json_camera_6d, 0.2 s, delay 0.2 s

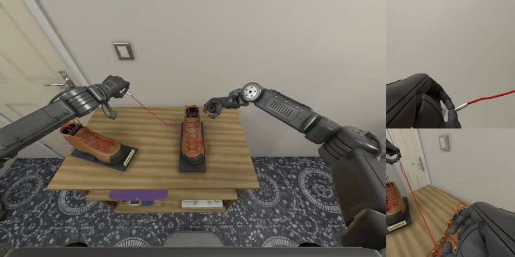R 58 -55 612, -59 75 29, -46 -61 64, 6, tips 14 26 90, 15 53 92, 5 36 62, -8 34 55, -18 33 50. L -278 -154 588, -10 -1 100, -51 86 -4, 0, tips 15 -31 90, 16 -43 92, 6 -37 55, -8 -35 49, -18 -35 44. Base. Head 0 50. Camera 718, 0 -64 -77
{"right": {"position": [0.058, -0.055, 0.612], "rotation": [-0.665, -0.243, -0.706, -0.460, -0.611, 0.644], "gripper": 0.006, "thumb": [0.014, 0.026, 0.090], "index": [0.015, 0.053, 0.092], "middle": [0.005, 0.036, 0.062], "ring": [-0.008, 0.034, 0.055], "little": [-0.018, 0.033, 0.050]}, "left": {"position": [-0.278, -0.154, 0.588], "rotation": [0.853, 0.515, 0.091, -0.513, 0.857, -0.041], "gripper": 0.000, "thumb": [0.015, -0.031, 0.090], "index": [0.016, -0.043, 0.092], "middle": [0.006, -0.037, 0.055], "ring": [-0.008, -0.035, 0.049], "little": [-0.018, -0.035, 0.044]}, "base": [0.000, 0.000, 0.000], "head": [0.001, 0.874]}

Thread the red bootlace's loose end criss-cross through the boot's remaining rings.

{"right": {"position": [0.027, -0.070, 0.597], "rotation": [-0.531, -0.285, -0.798, -0.562, -0.586, 0.584], "gripper": 0.006, "thumb": [0.014, 0.025, 0.090], "index": [0.015, 0.052, 0.092], "middle": [0.005, 0.036, 0.062], "ring": [-0.008, 0.034, 0.055], "little": [-0.017, 0.033, 0.049]}, "left": {"position": [-0.365, -0.213, 0.545], "rotation": [0.854, 0.513, 0.092, -0.511, 0.859, -0.041], "gripper": 0.000, "thumb": [0.015, -0.036, 0.088], "index": [0.017, -0.039, 0.089], "middle": [0.006, -0.037, 0.055], "ring": [-0.008, -0.035, 0.049], "little": [-0.018, -0.034, 0.044]}, "base": [0.000, 0.000, 0.000], "head": [-0.001, 0.873]}
